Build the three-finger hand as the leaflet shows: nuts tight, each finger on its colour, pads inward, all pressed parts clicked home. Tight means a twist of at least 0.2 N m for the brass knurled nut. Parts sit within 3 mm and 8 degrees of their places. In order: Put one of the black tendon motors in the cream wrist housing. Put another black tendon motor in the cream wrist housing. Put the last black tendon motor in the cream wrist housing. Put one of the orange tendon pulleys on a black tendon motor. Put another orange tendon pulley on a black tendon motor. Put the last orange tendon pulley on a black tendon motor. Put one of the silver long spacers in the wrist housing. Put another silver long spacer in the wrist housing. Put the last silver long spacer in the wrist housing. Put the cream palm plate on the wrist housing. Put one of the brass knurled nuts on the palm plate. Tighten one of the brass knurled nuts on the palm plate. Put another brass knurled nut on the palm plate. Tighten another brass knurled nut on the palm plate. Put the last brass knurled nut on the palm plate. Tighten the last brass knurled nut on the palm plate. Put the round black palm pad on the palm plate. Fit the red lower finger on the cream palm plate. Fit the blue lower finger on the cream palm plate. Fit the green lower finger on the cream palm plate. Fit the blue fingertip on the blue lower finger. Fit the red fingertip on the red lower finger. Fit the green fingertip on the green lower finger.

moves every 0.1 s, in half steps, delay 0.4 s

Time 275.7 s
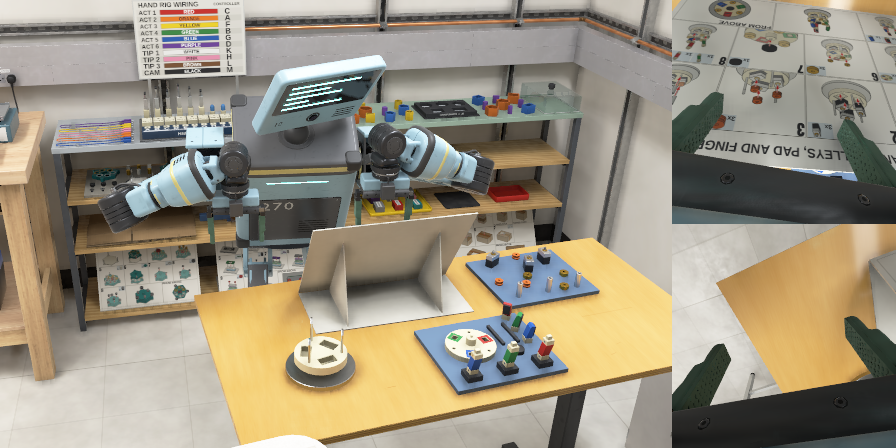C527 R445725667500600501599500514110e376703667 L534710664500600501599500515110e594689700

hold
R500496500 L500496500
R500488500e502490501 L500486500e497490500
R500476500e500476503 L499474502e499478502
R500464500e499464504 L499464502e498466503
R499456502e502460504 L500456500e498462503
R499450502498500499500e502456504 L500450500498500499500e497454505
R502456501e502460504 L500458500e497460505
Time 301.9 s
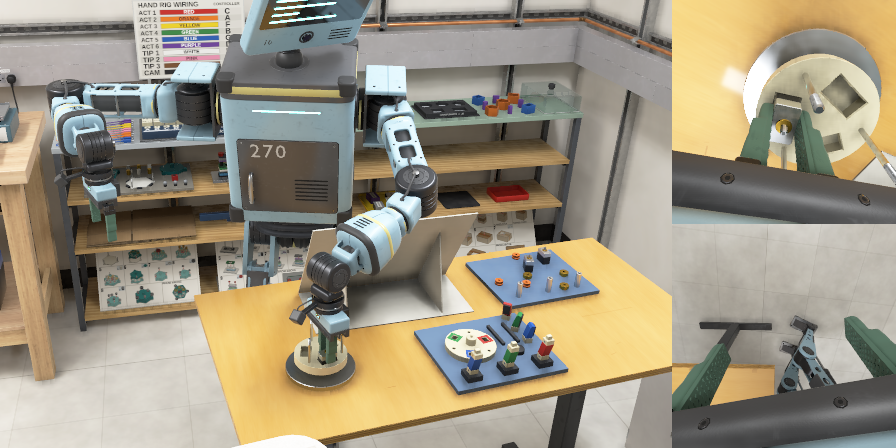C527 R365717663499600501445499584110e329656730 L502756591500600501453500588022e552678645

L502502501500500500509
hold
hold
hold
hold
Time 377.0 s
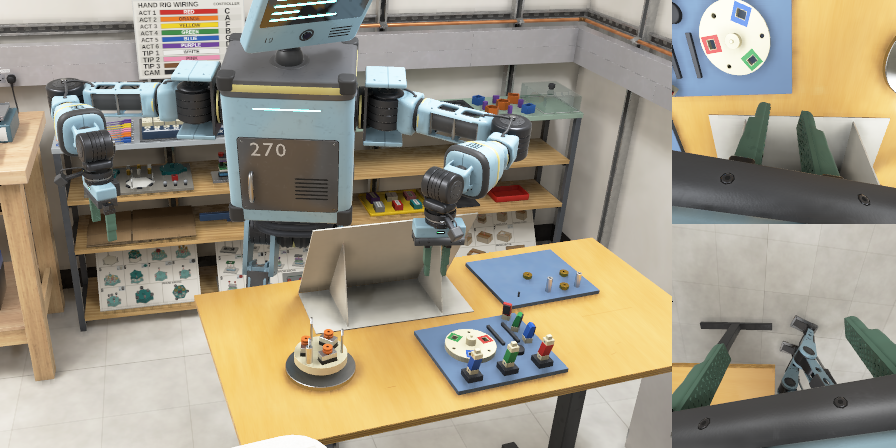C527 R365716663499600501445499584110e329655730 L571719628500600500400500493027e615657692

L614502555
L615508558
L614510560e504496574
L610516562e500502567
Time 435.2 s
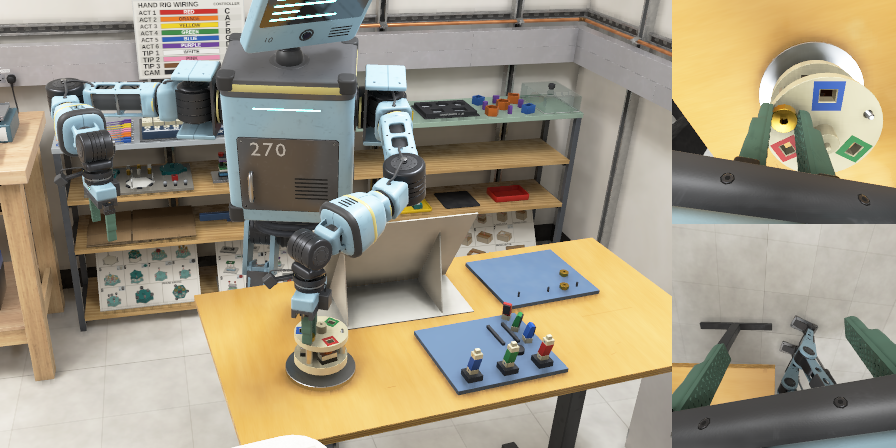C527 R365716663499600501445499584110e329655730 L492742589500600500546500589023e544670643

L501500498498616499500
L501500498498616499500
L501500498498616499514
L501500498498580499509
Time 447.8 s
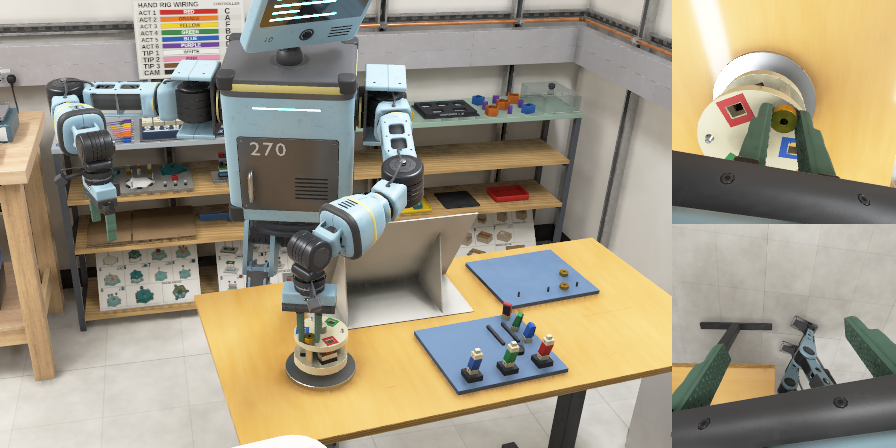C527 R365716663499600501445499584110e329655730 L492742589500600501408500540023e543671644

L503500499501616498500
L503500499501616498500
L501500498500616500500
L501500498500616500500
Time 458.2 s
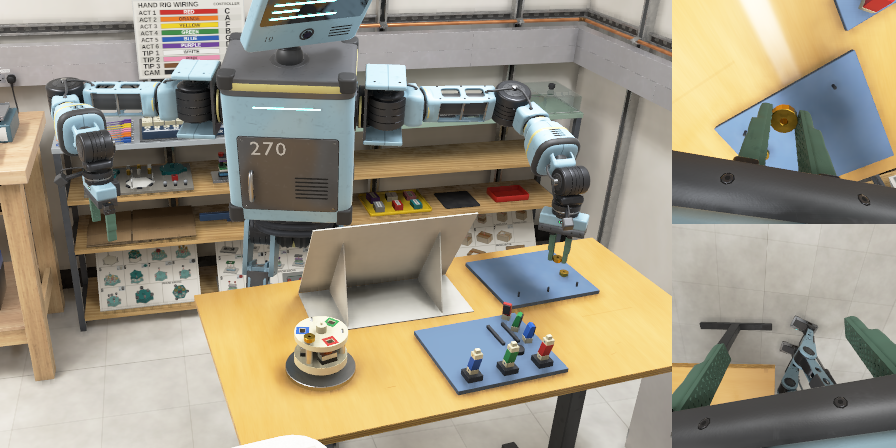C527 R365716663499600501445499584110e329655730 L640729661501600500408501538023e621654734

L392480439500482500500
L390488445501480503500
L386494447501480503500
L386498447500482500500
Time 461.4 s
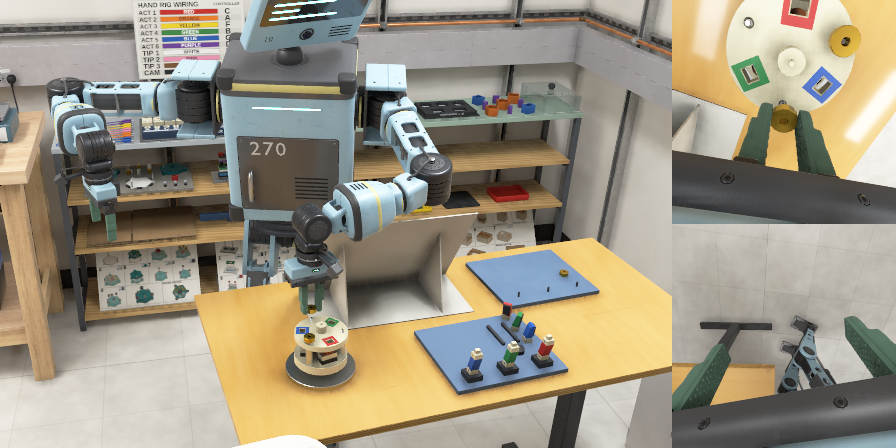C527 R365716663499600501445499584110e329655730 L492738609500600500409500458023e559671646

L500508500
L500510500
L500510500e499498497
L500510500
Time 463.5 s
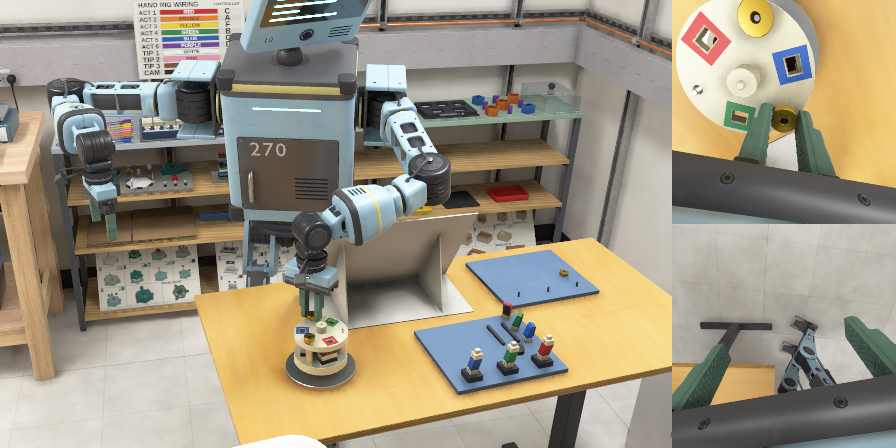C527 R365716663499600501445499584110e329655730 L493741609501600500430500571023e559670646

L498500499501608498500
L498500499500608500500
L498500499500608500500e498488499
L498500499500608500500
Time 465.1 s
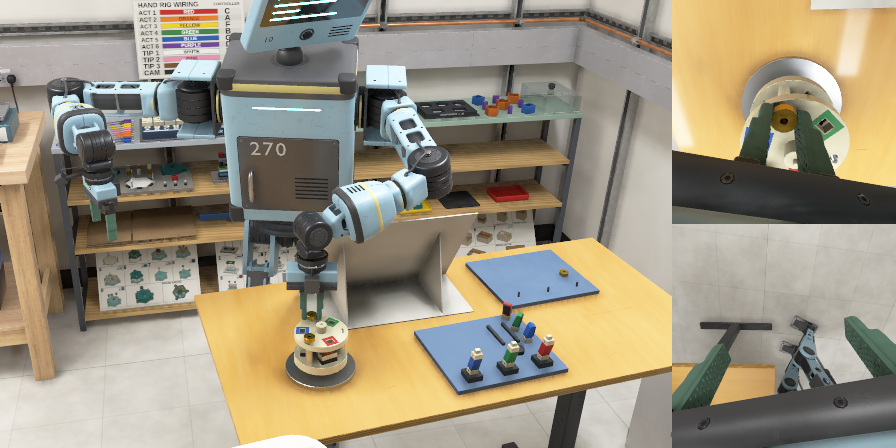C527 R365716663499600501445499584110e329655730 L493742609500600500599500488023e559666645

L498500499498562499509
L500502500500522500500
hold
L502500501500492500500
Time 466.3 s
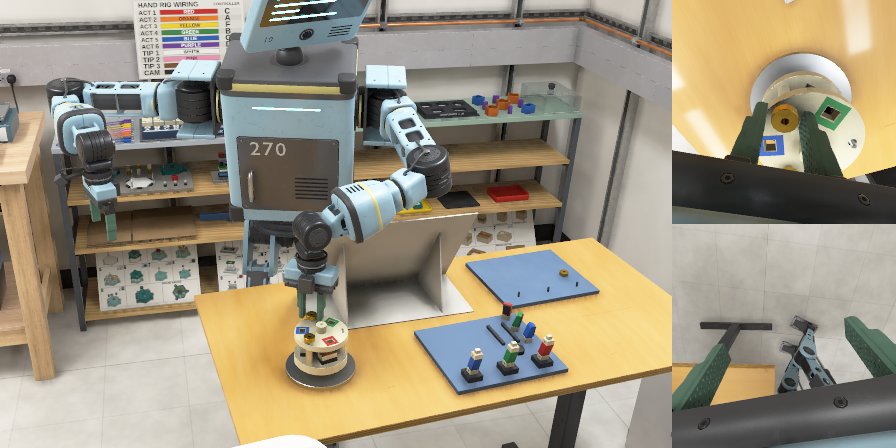C527 R365716663499600501445499584110e329655730 L492742609500600499600500491032e558665645

L500500500499384502500e500500500
L500500500499386502500
L500500500500386500500
L500500500500384500500
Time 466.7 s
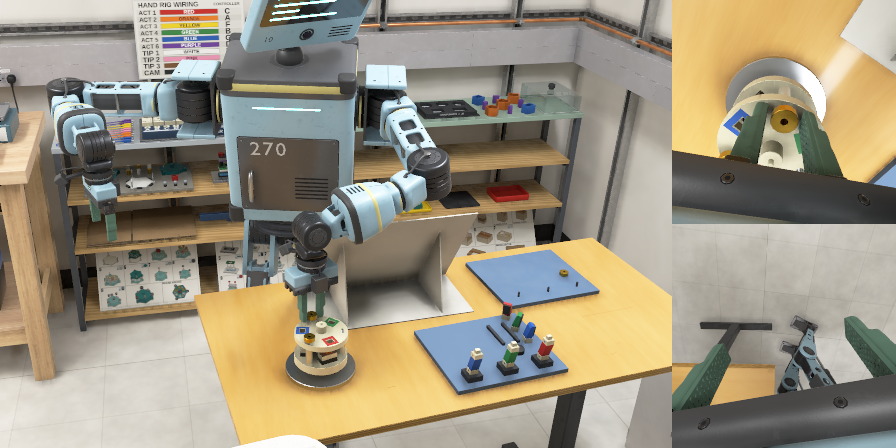C527 R365716663499600501445499584110e329655730 L492742609500600500563500577032e558667645

L500500500500384500500
L502500501499384502500
L500500500499384502500
L500500500500384500500
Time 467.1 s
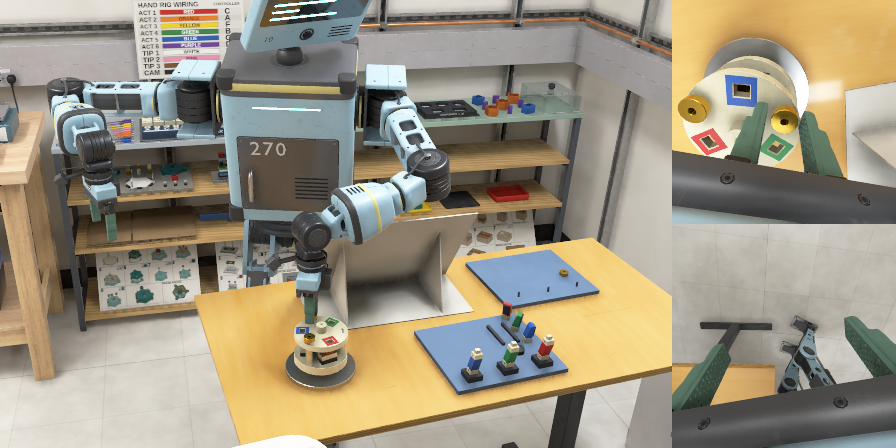C527 R365716663499600501445499584110e329655730 L492742609501600500483500598032e558668646

L500500500500384500500
L500502500500384500500e502504501
L500500500500384500500
L500500500499384502500
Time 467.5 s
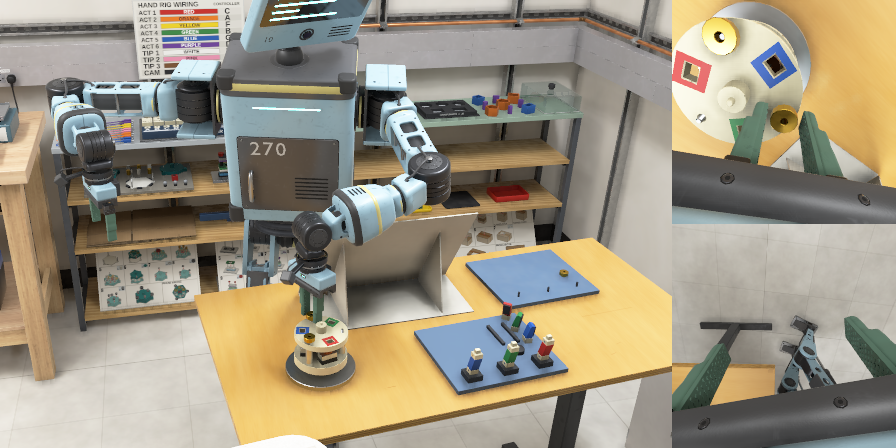C527 R365716663499600501445499584110e329655730 L493741609500600501420500560032e559670646

L500500500499384502500
L500500500500384500500
L500500500500384500500
L500500500500384500500e502506501
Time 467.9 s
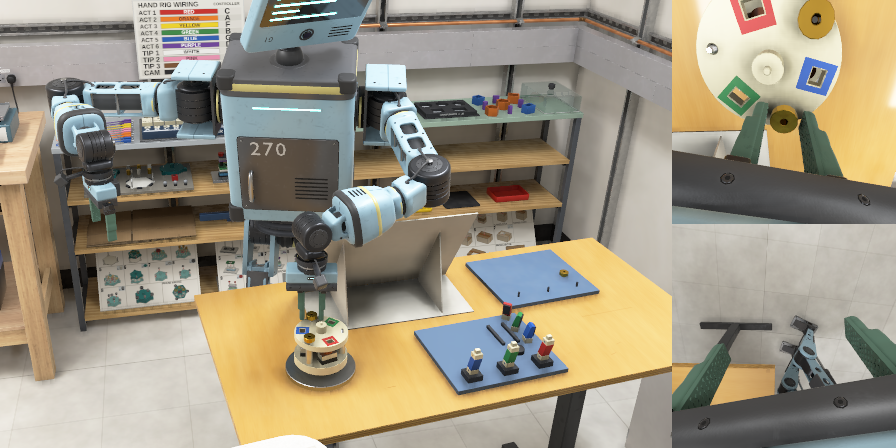C527 R365716663499600501445499584110e329655730 L493742609499600500406500467032e559672646

L500500500500384500500
L500500500500392500500
L500500500500432500500
L500502500
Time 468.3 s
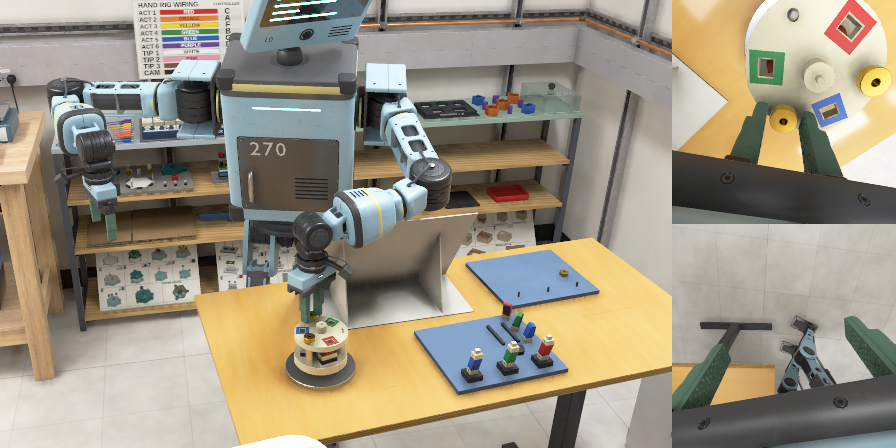C527 R365716663499600501445499584110e329655730 L493742609500600500464500407032e559674647

L500500500499496502500
hold
hold
L500500500500500500483
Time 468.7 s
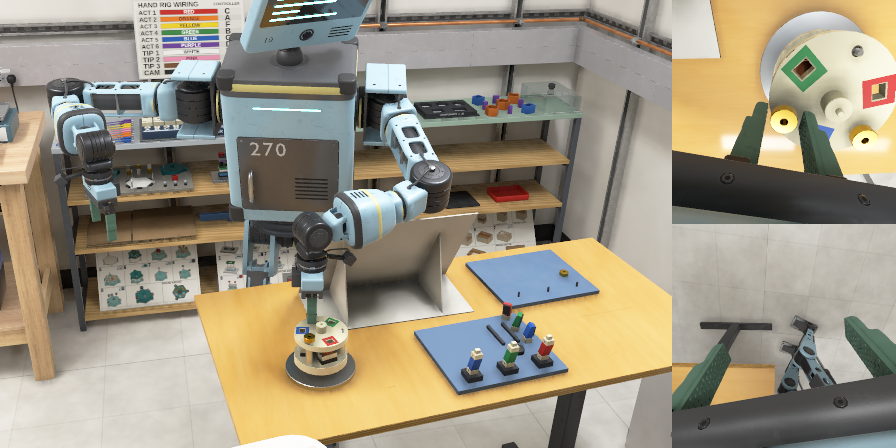C527 R365716663499600501445499584110e329655730 L492742609500600500505500400032e559675647

hold
hold
hold
L500500500500508500500
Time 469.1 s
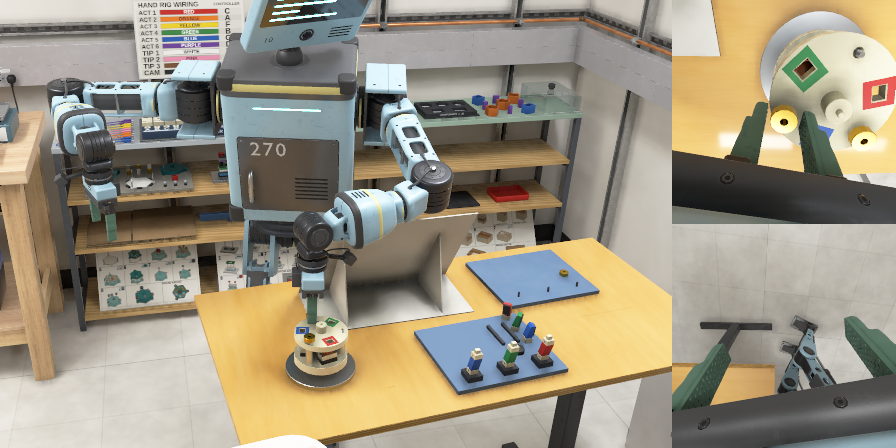C527 R365716663499600501445499584110e329655730 L493742609499600500505500400023e560676647

L500500500501548498500
L500500500501592498500
L500500500501612498500
L500500500501616498500
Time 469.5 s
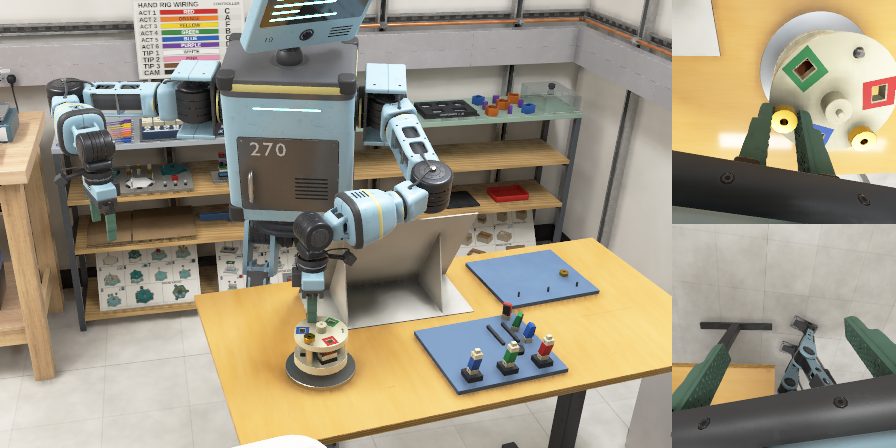C527 R365716663499600501445499584110e329655730 L493742609499600500499500400023e560676647

L500500500501616498500
L500500500501612498500
L500500500501586498500e495486497
L500500500500554500500
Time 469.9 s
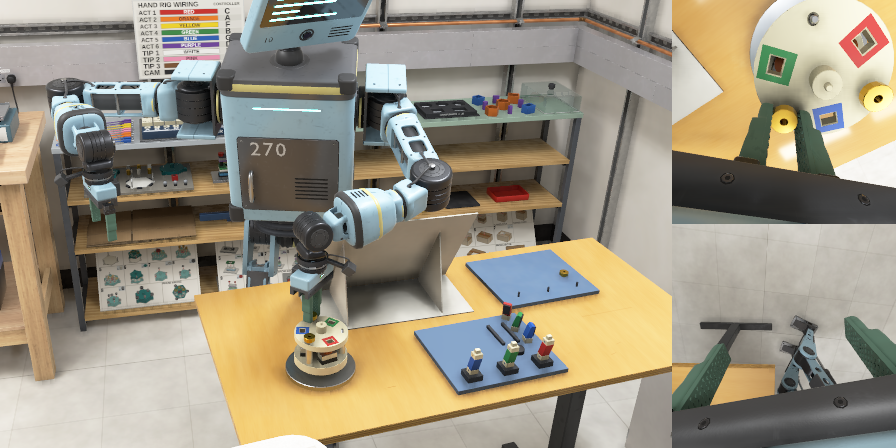C527 R365716663499600501445499584110e329655730 L493742609499600500433500425023e559674647

L500500500500540500500
L500500500499538497500
L500500500498538499500
L500500500500544500500
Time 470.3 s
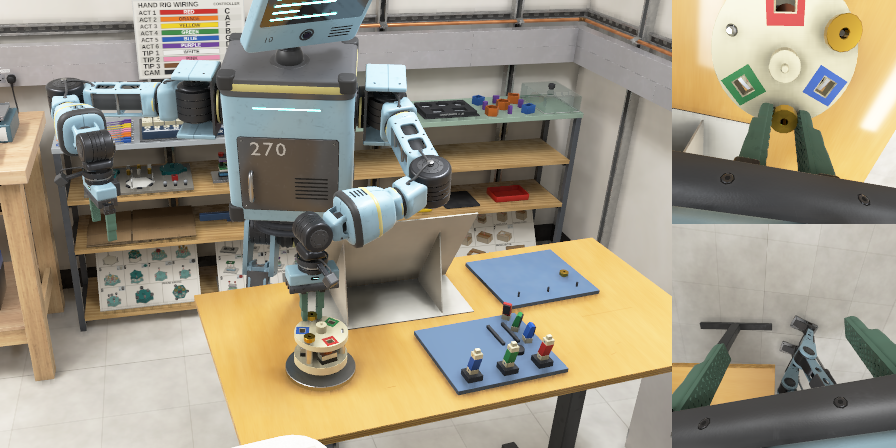C527 R365716663499600501445499584110e329655730 L493742609499600501401500483023e559672646

L500500500501570498500
L500500500500598500500
L500500500500612500500
L500500500499616497500
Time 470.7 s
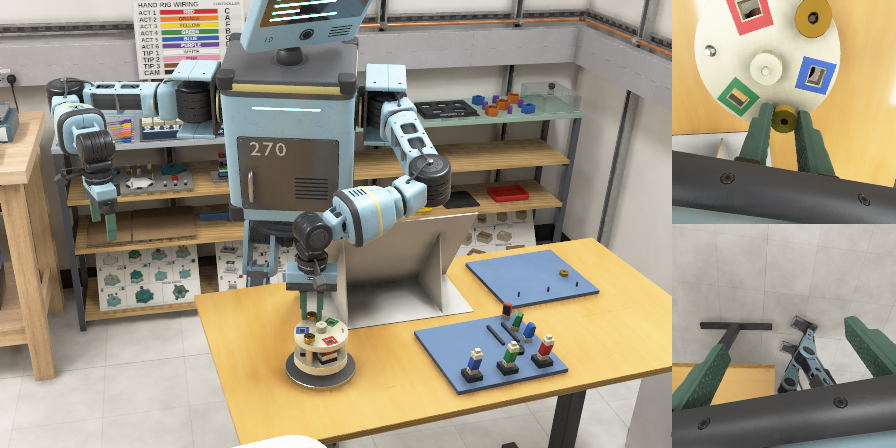C527 R365716663499600501445499584110e329655730 L493742609500600501401500517023e559671646

L500500500498616499490
L500500500500616500500
L500500500501616498500
L500500500498616499500
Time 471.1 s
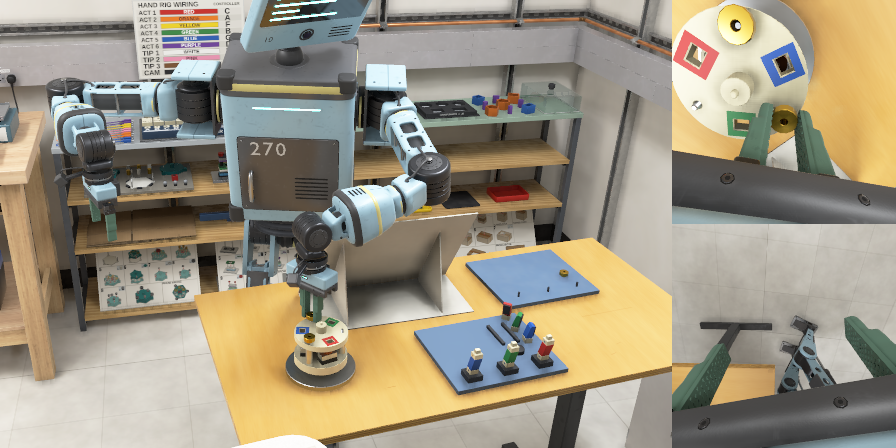C527 R365716663499600501445499584110e329655730 L493742609500600501437500578023e559670646

L500500500500616500500
L500500500501616498500e498486496
L498500499498616499500
L498500499498616499500
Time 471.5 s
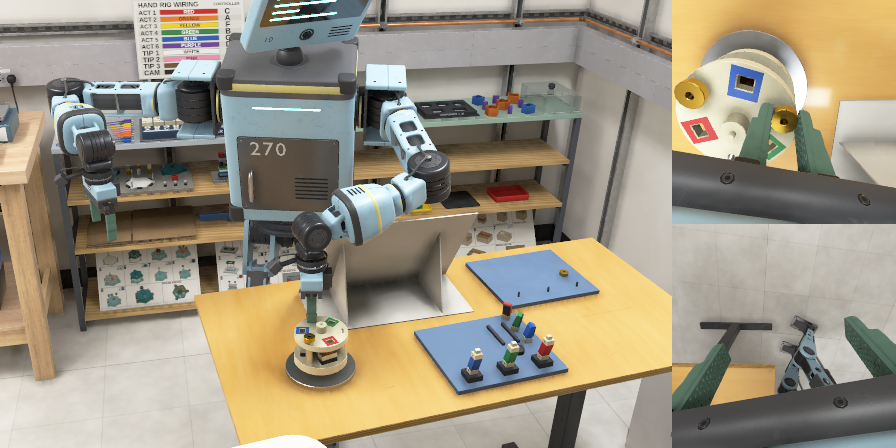C527 R365716663499600501445499584110e329655730 L493742609500600500518500598023e559668646

L498500499501616498500
L498500499501616498500
L498500499498616499500
L498500499498616499500
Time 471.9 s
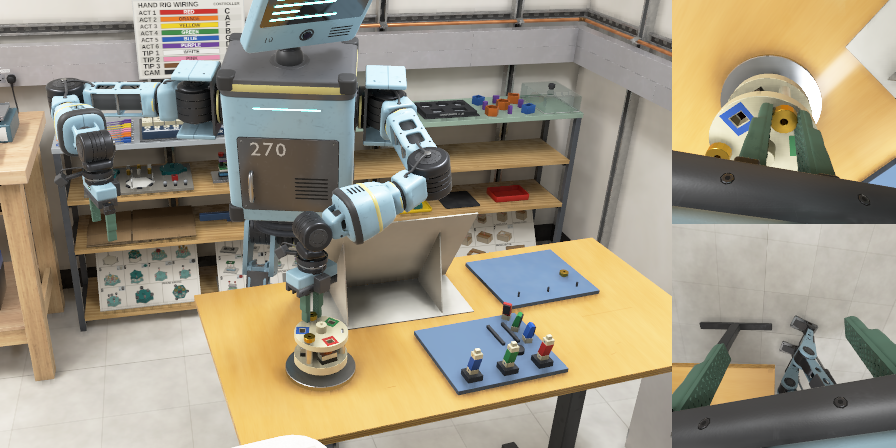C527 R365716663499600501445499584110e329655730 L493742609500600499592500540023e559666645

L498500499499616497500
L498500499498608499514
L498500499498568499509
hold
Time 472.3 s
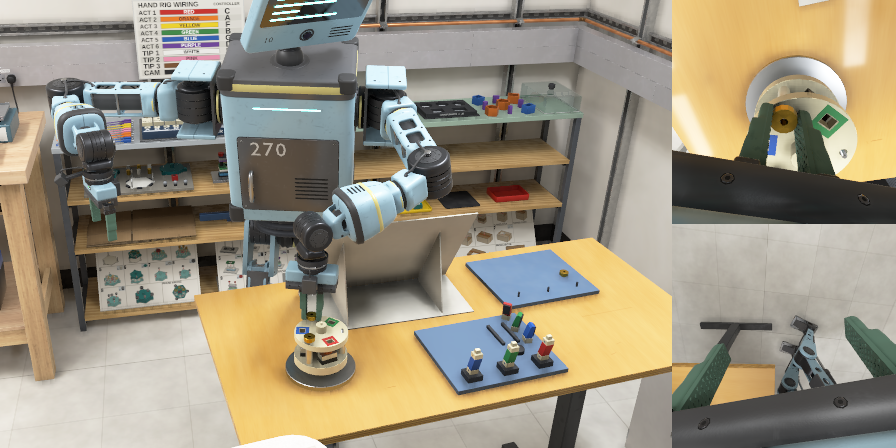C527 R365716663499600501445499584110e329655730 L493742609499600500594501466023e559666645

hold
L500500500500492500500
L500500500500452500500
L500500500500408500500e497498501
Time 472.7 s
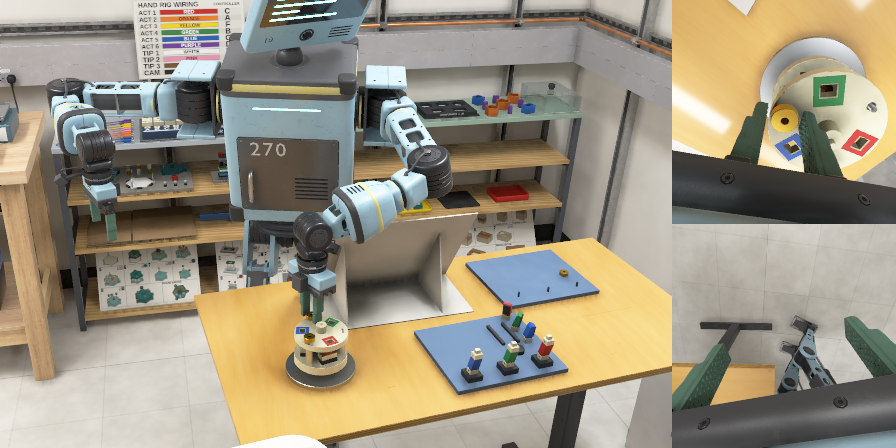C527 R365716663499600501445499584110e329655730 L492742609499600499565500424032e558665645

L500500500500388500500
L500500500499386502500
L502502501501384503500
L503500499499384502500
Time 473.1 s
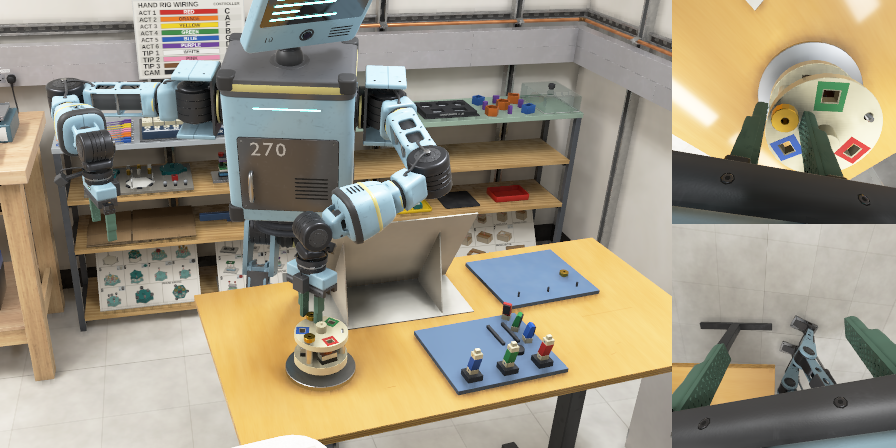C527 R365716663499600501445499584110e329655730 L492742609500600499592500460032e558665645

L501500498500384500500
L500500500500382500500e498500499
L500498500499384502500
L499498502499384502500
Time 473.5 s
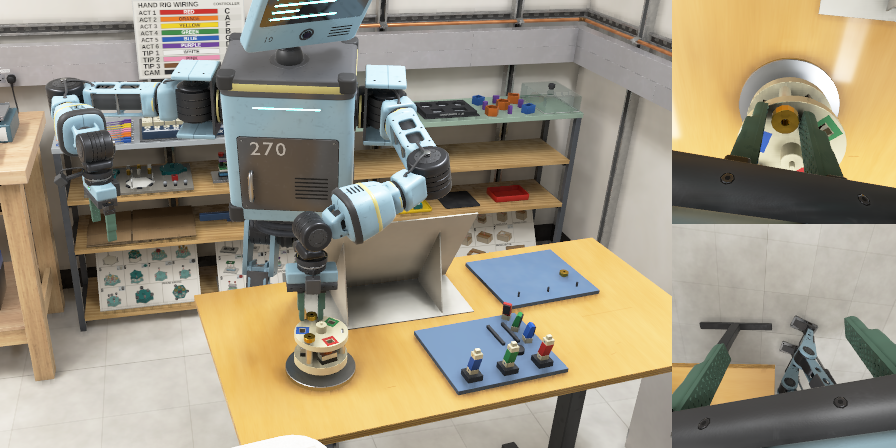C527 R365716663499600501445499584110e329655730 L493742609500600499594500533032e559666645

L500500500502384501500
L500500500502384501500
L500502500500386500500
L500500500497384501500
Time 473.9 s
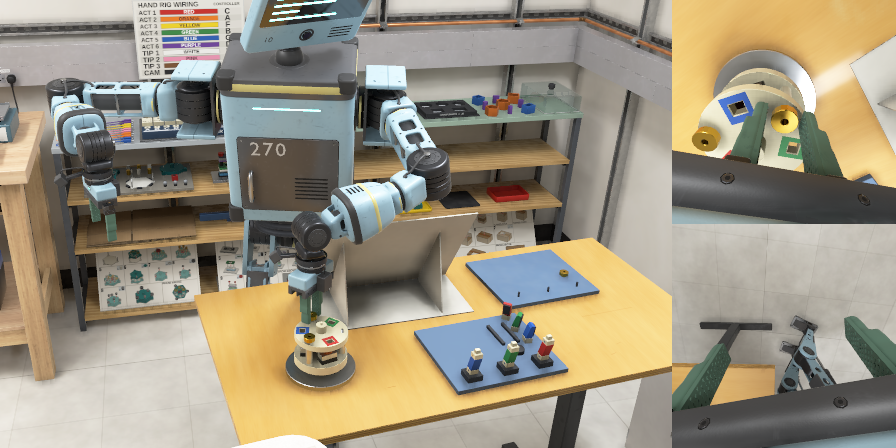C527 R365716663499600501445499584110e329655730 L493742609501600500524500597032e558667645

L500500500499384502500
L502500501500384500500e502502501
L500500500500384500500
L497500501500384500500
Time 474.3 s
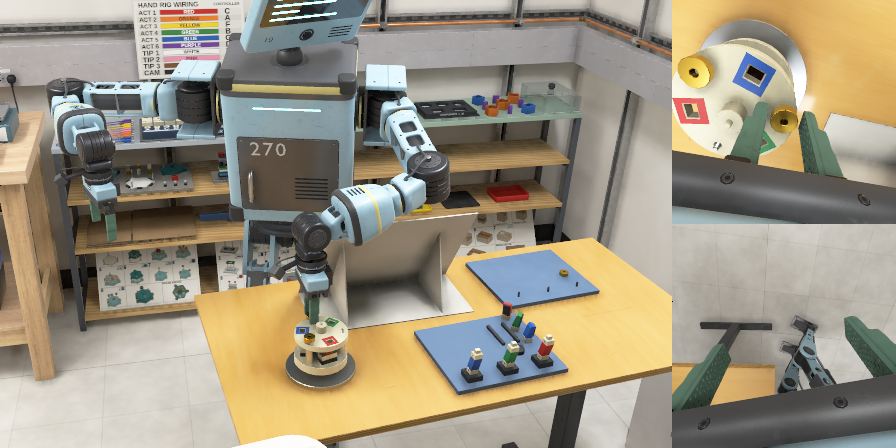C527 R365716663499600501445499584110e329655730 L492742609501600500451500587032e558669646

L499500502500384500500
L500500500499384502500
L501500498499384502500
L502500501500386500500
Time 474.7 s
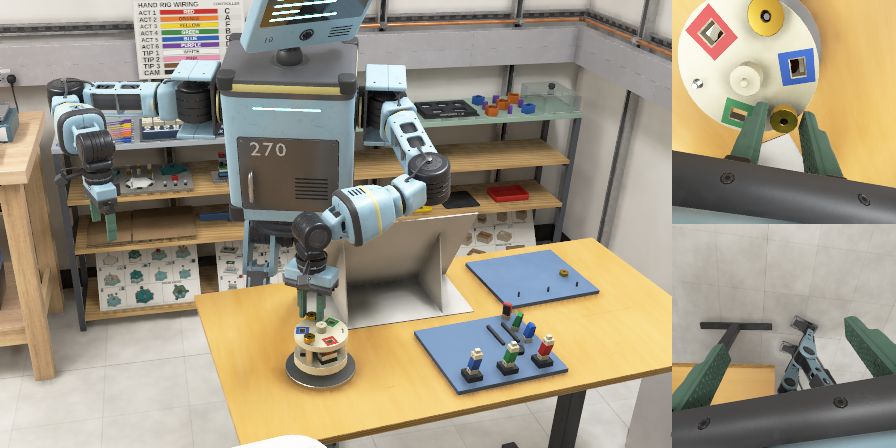C527 R365716663499600501445499584110e329655730 L492742609500600501402500519032e559671646

L500500500500384500500e501504503
L500500500500384500500
L500500500500384500500
L500502500500392500500
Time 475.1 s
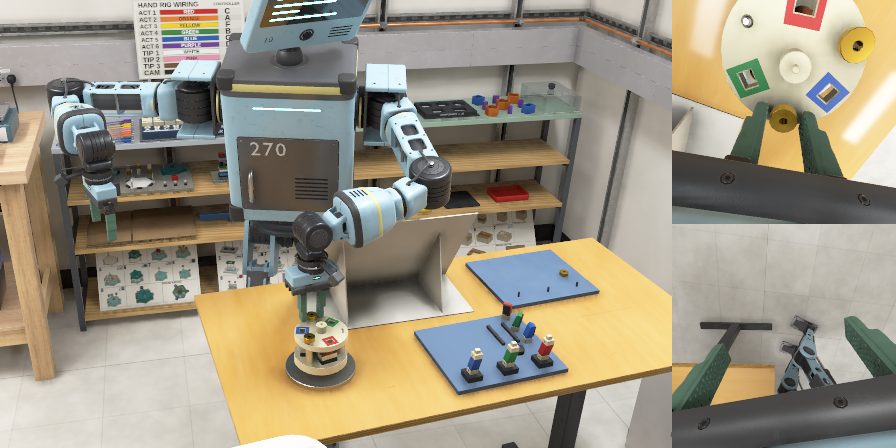C527 R365716663499600501445499584110e329655730 L493742609500600501429500430032e559673647

L500500500499432502500
L500500500
hold
hold
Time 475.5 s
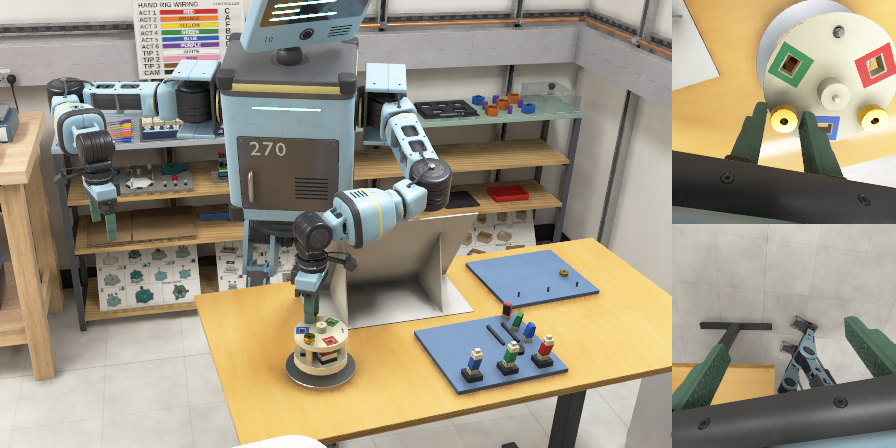C527 R365716663499600501445499584110e329655730 L492742609500600500495500400032e559675647

L500500500500500500483
hold
hold
hold
L500500500501526498500
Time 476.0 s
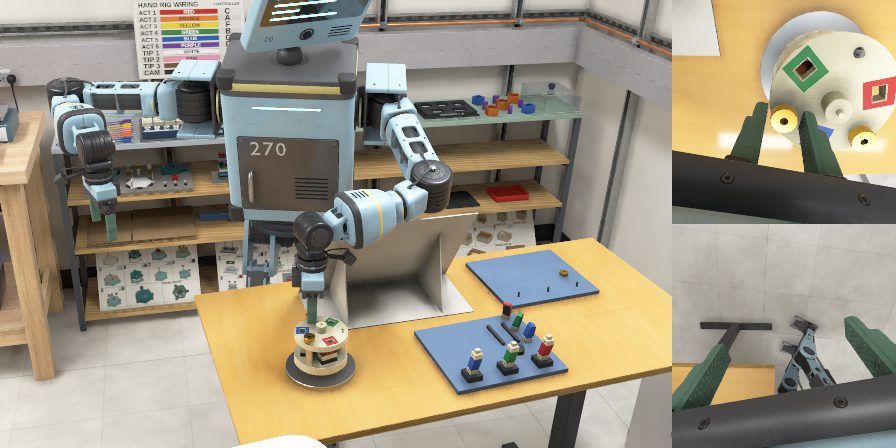C527 R365716663499600501445499584110e329655730 L492742609499600500506500400024e560675648

L500500500501572498500
L500500500500604500500
L500500500500614500500
L500500500501616498500
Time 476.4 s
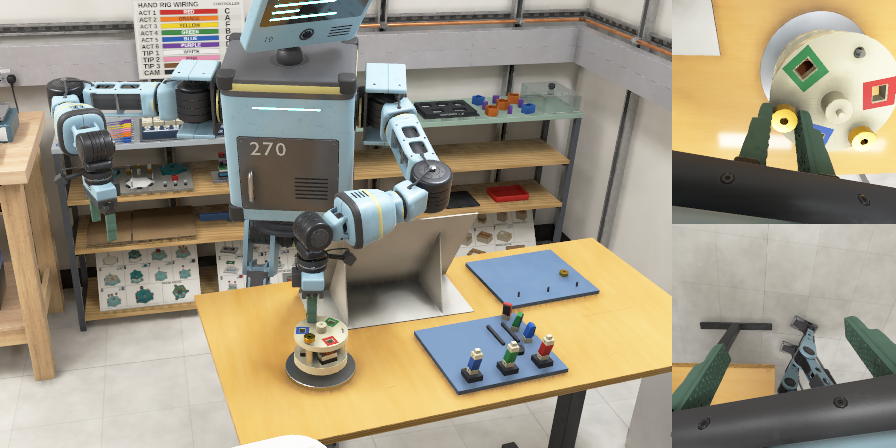C527 R365716663499600501445499584110e329655730 L492742609499600500498500400023e559675647

L500500500501616498500
L500500500501616498500e496484495
L500500500499616497500
L500500500499616497500
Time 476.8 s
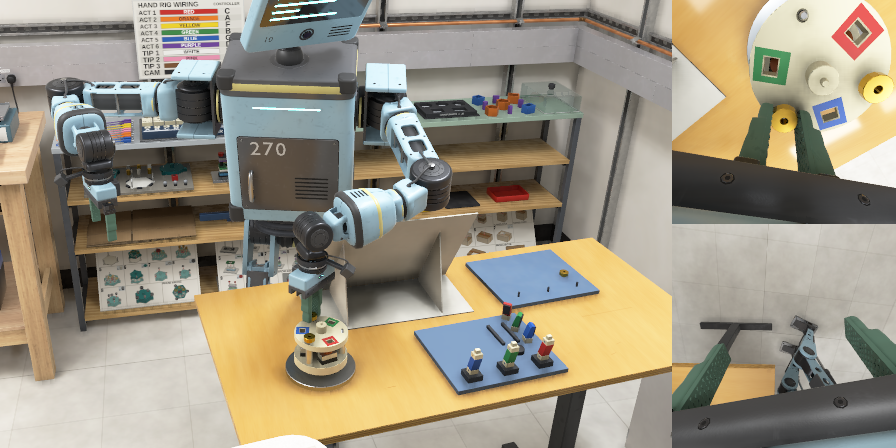C527 R365716663499600501445499584110e329655730 L492742609499600501426500433023e559673647

L500500500501616498500
L500500500501616498500
L500500500500614500500
L498500499500616500500
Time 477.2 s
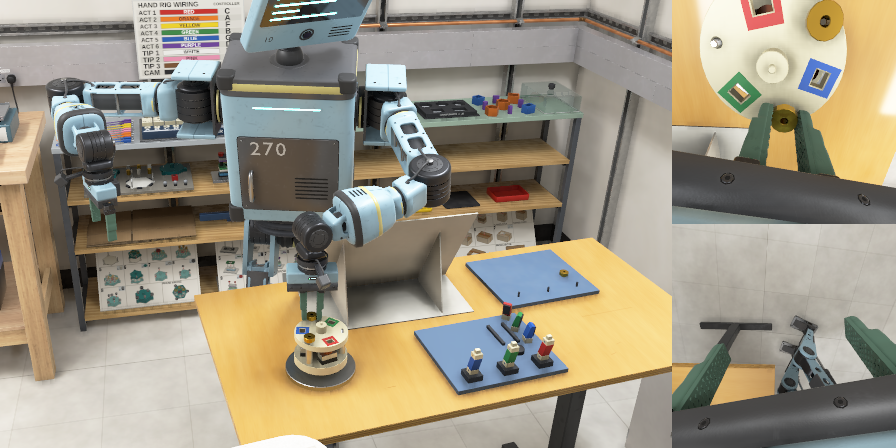C527 R365716663499600501445499584110e329655730 L493742609500600501401500512023e559671646

L498500499498618499500
L498500499498616499500
L498500499500616500500
L498500499500616500500
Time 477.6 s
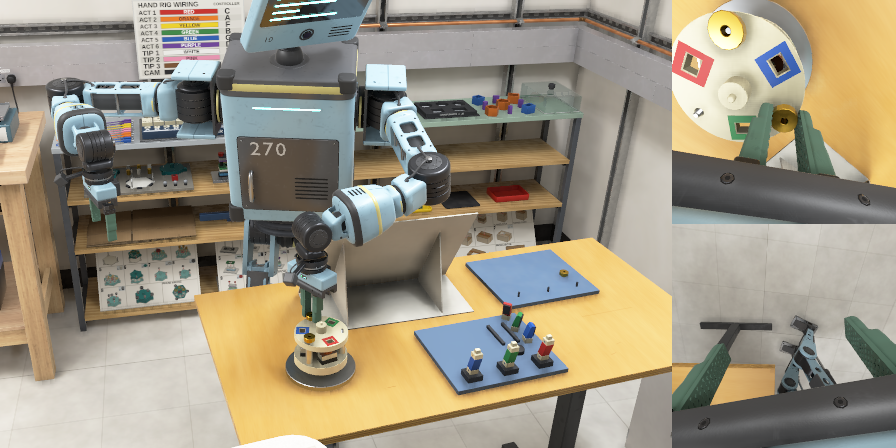C527 R365716663499600501445499584110e329655730 L493742609500600501445500584023e559669646

L498500499498616499500e498486496
L498500499499616497500
L498500499501614498500
L498500499500616500500
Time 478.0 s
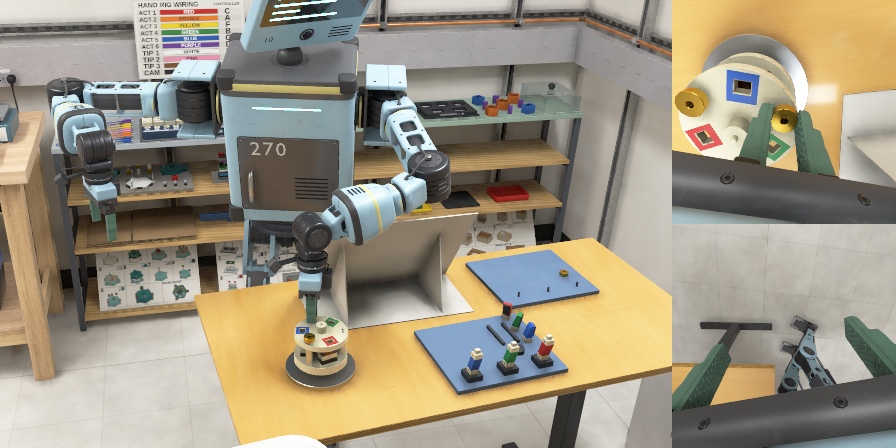C527 R365716663499600501445499584110e329655730 L493742609500600500529500596023e559668646

L498500499500616500500
L498500499500600500500
L498500499500568500500
L498500499500546500500
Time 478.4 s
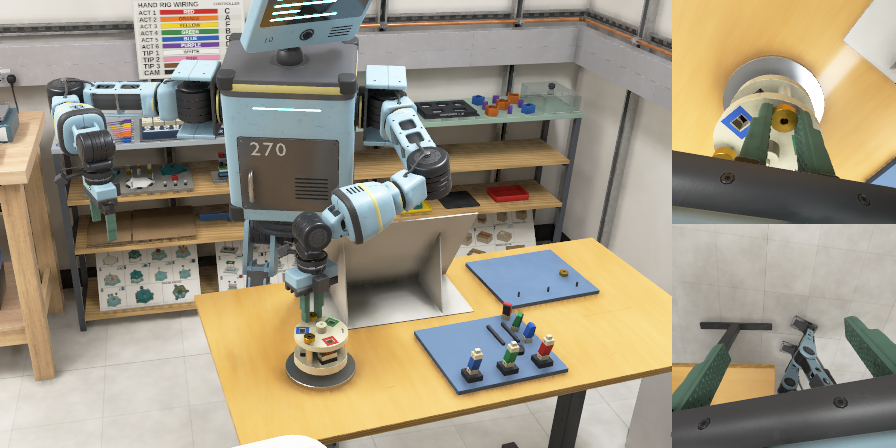C527 R365716663499600501445499584110e329655730 L493742609500600499595500530023e558666645

L498500499500540500500
L498500499500538500500
L498500499500536500500
L498500499500554500500
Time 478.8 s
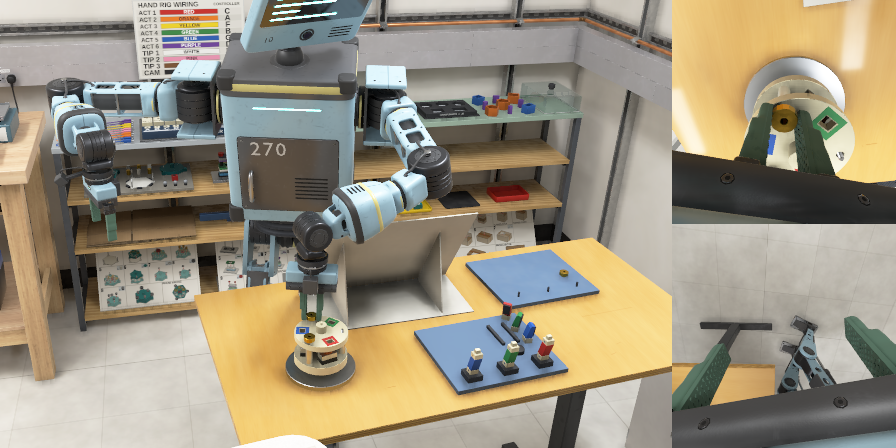C527 R365716663499600501445499584110e329655730 L493742609499600499599500485023e559666645

L498500499499586497500
L498500499499582497514
L498500499500542500509
L500500500500512500500
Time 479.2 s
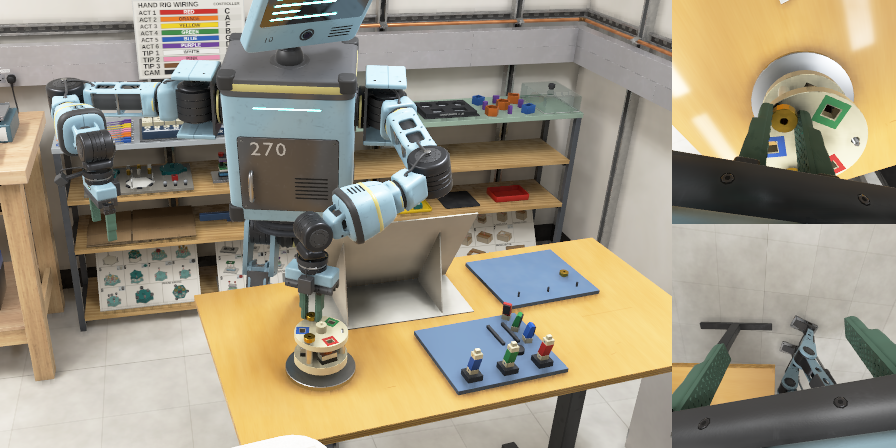C527 R365716663499600501445499584110e329655730 L493742609499600500588501453023e559665645

hold
L502500501500474500500
L500500500500426500500
L500500500500394500500e498498499
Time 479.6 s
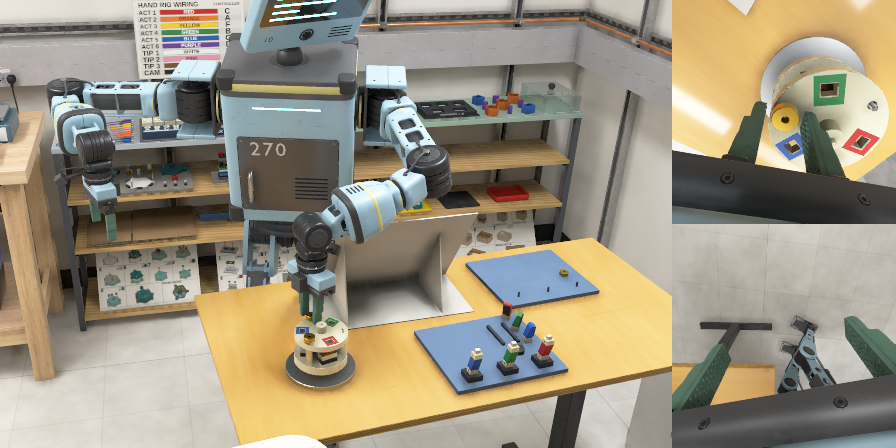C527 R365716663499600501445499584110e329655730 L492742609499600500565501424032e558665645

L500500500500386500500
L500500500499386502500
L500500500499384502500
L501500498500382500500
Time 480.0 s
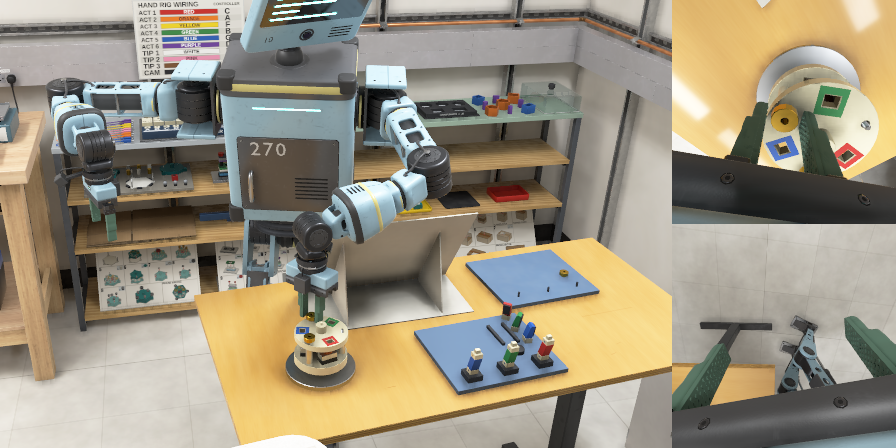C527 R365716663499600501445499584110e329655730 L492742609500600500596500470032e558665645

L500500500500384500500
L500500500500384500500
L500500500499384502500e500500500
L500500500499384502500
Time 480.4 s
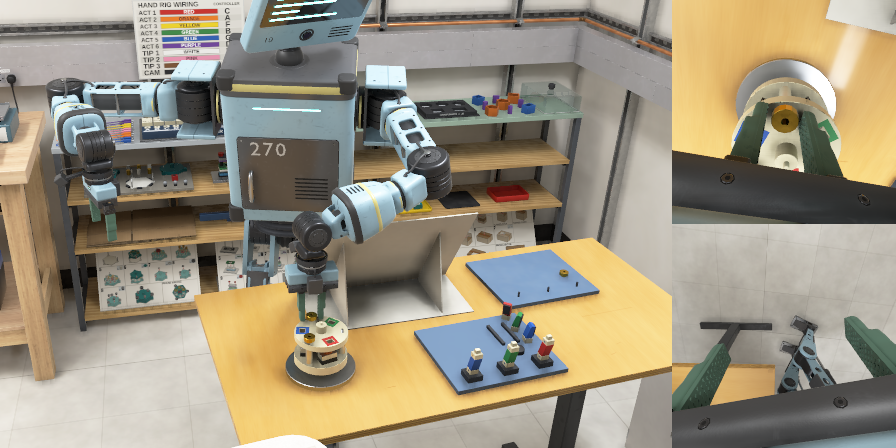C527 R365716663499600501445499584110e329655730 L493742609500600499590500545032e558666645

L502500501499384502500
L502500501500382500500
L500500500500384500500
L500500500499384502500
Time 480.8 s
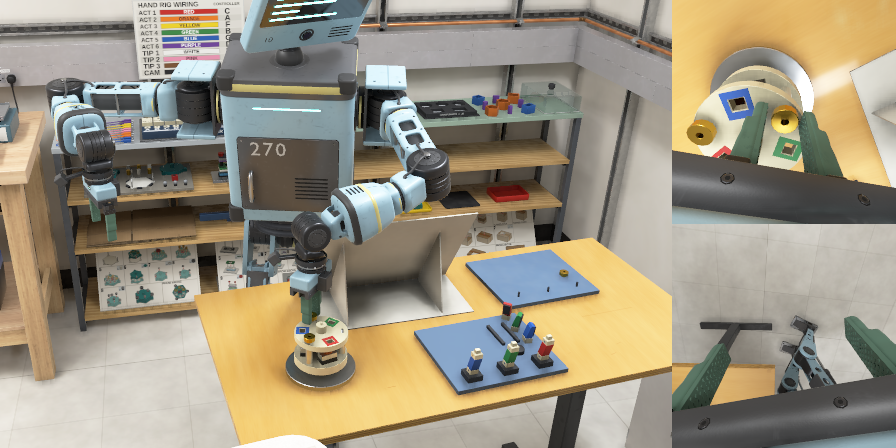C527 R365716663499600501445499584110e329655730 L492742609501600500514500599032e558667645

L500500500499384502500
L500500500500386500500
L500502500500384500500
L499502502500384500500e502504501
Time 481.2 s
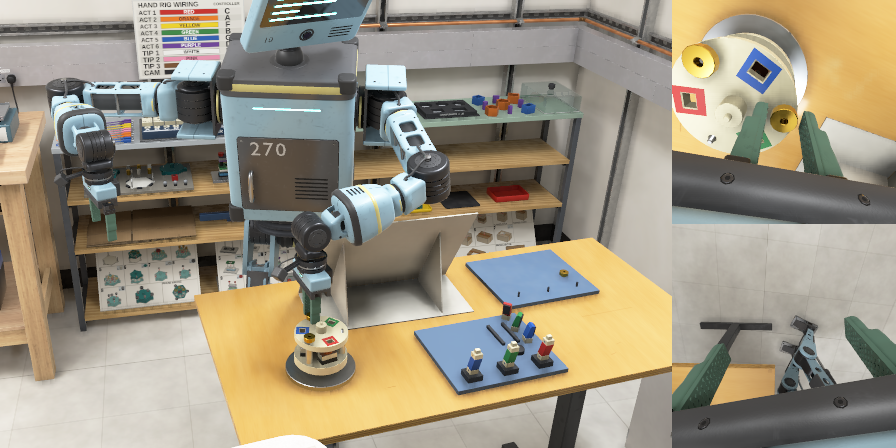C527 R365716663499600501445499584110e329655730 L493742609500600500433500574032e559669646

L500500500499384502500
L498498499499384502500
L500500500500384500500
L500500500500384500500
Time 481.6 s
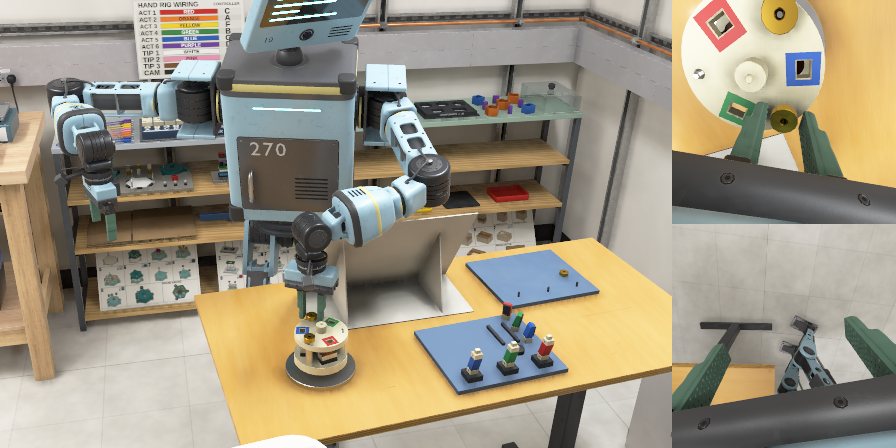C527 R365716663499600501445499584110e329655730 L493742609500600501400500508032e559671646

L500500500500384500500
L500500500499384502500e502506504
L500502500499384502500
L500500500500410500500
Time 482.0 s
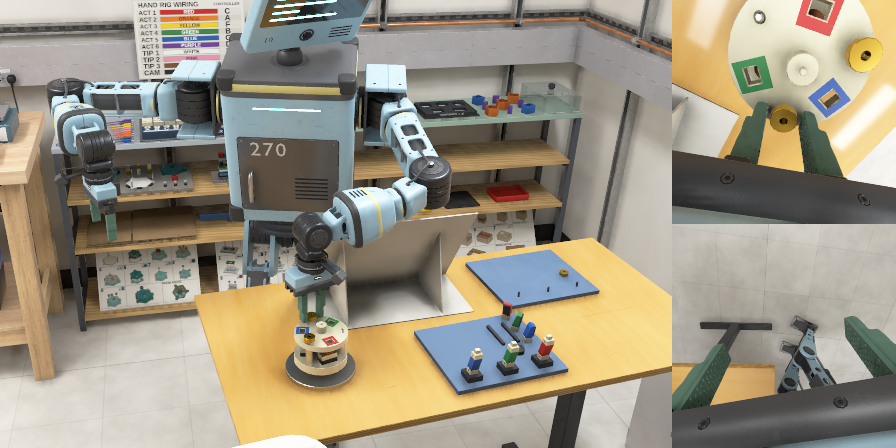C527 R365716663499600501445499584110e329655730 L492742609500600501430500429032e559673647

L500502500500456500500
hold
hold
L502500501502502501483
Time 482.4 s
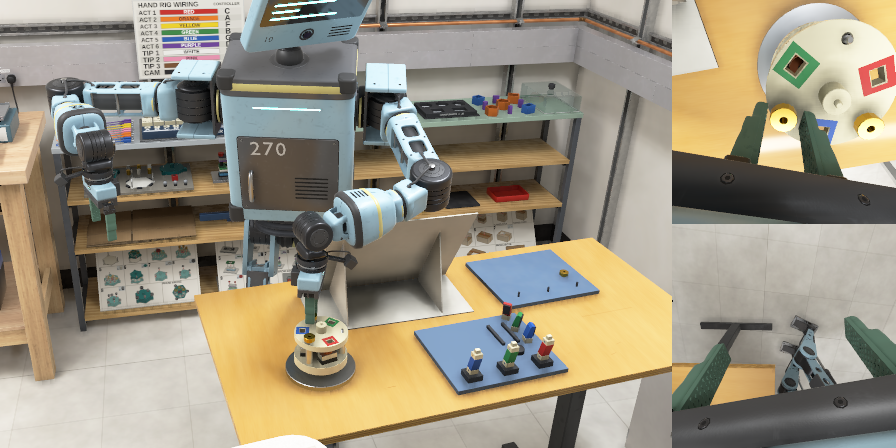C527 R365716663499600501445499584110e329655730 L492742609499600500502500400032e559675647

hold
L500500500500500500500
hold
L500500500500508500500
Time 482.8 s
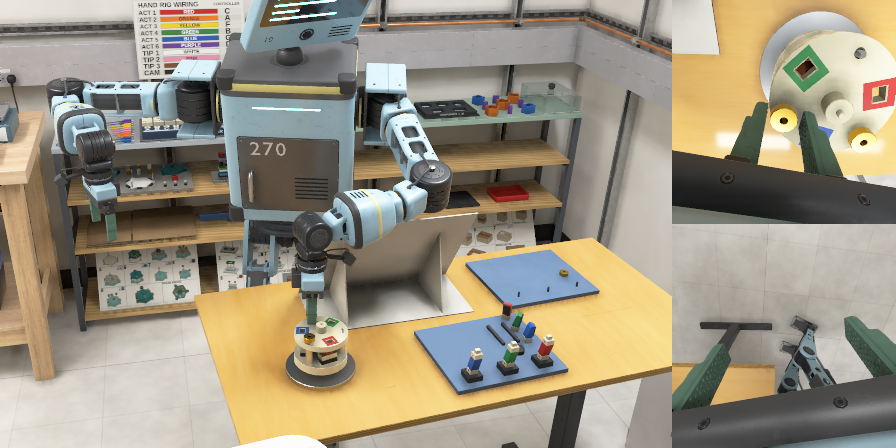C527 R365716663499600501445499584110e329655730 L492742609499600500506500400023e560675648

L500500500500548500500
L500500500501592498500
L500500500499612497500
L500500500498614499500
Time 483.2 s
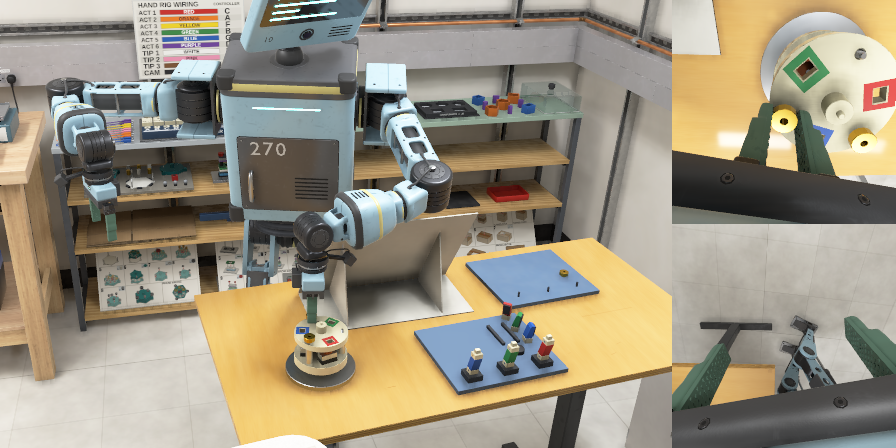C527 R365716663499600501445499584110e329655730 L492742609499600500504500400023e560675648

L500500500500616500500
L500500500500618500500
L500500500500616500490
L500500500501616498500e496484495
